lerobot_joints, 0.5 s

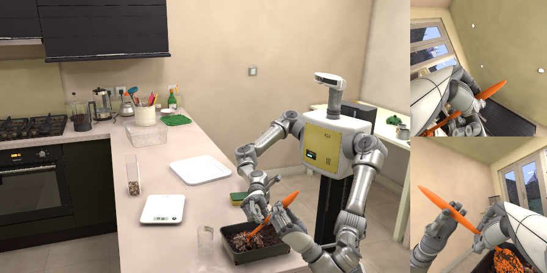R joints 77 8 -68 61 -3 -23 126, 775 302 141, 22 84 -50, 89 3 45, 0, tips 18 39 122, 19 62 124, 7 48 69, -11 46 60. L joints 48 24 37 59 121 -81 11, 738 338 216, -24 -87 44, -88 0 -48, 6, tips 17 -38 133, 20 -60 135, 7 -60 135, -12 -59 132. Torso joints 642. Base. Camera 1443 986 791, -51 -79 -34, -84 55 -2
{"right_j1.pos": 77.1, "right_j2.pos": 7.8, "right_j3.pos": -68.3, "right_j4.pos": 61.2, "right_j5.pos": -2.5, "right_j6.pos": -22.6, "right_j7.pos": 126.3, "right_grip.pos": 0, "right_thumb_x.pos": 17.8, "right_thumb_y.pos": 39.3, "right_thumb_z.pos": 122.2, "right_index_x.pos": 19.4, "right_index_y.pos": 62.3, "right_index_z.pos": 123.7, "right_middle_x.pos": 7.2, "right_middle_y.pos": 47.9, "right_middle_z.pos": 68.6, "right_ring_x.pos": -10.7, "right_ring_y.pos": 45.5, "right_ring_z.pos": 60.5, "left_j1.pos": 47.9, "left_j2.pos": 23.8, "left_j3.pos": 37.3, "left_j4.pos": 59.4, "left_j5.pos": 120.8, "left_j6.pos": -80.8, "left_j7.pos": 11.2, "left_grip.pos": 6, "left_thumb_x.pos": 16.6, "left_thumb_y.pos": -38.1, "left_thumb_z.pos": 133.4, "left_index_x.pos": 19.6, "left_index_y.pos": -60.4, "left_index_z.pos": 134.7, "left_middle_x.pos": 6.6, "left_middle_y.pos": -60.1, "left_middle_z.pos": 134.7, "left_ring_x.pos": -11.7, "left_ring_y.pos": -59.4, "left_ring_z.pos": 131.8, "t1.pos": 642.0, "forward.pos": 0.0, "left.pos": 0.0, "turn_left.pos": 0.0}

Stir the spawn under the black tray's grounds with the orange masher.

{"right_j1.pos": 77.1, "right_j2.pos": 7.8, "right_j3.pos": -68.3, "right_j4.pos": 61.1, "right_j5.pos": -2.5, "right_j6.pos": -22.5, "right_j7.pos": 126.2, "right_grip.pos": 0, "right_thumb_x.pos": 18.5, "right_thumb_y.pos": 48.1, "right_thumb_z.pos": 118.9, "right_index_x.pos": 20.6, "right_index_y.pos": 54.2, "right_index_z.pos": 119.9, "right_middle_x.pos": 7.2, "right_middle_y.pos": 47.9, "right_middle_z.pos": 68.5, "right_ring_x.pos": -10.6, "right_ring_y.pos": 44.8, "right_ring_z.pos": 61.2, "left_j1.pos": 47.7, "left_j2.pos": 23.8, "left_j3.pos": 37.1, "left_j4.pos": 59.7, "left_j5.pos": 120.7, "left_j6.pos": -80.6, "left_j7.pos": 11.7, "left_grip.pos": 0, "left_thumb_x.pos": 16.6, "left_thumb_y.pos": -75.1, "left_thumb_z.pos": 114.4, "left_index_x.pos": 21.2, "left_index_y.pos": -39.4, "left_index_z.pos": 124.7, "left_middle_x.pos": 6.0, "left_middle_y.pos": -48.9, "left_middle_z.pos": 128.8, "left_ring_x.pos": -11.5, "left_ring_y.pos": -51.2, "left_ring_z.pos": 128.5, "t1.pos": 642.0, "forward.pos": -0.2, "left.pos": -0.1, "turn_left.pos": 0.0}
